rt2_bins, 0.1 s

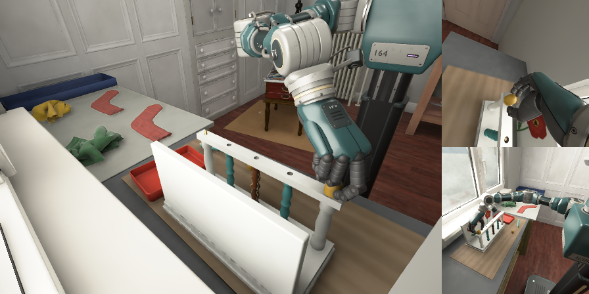R 622 60 212, 0 0 -100, 41 91 0, 30, tips 15 25 124, 24 70 126, 6 69 125, -10 40 65, -21 39 59. Base. Camera 952 134 484, -59 -59 -55, -68 73 -5

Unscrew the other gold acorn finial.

0 128 128 128 128 128 97 176 128 128 128 128 128 128 128 128 128 128 128 128 128 128 128 128 128 128
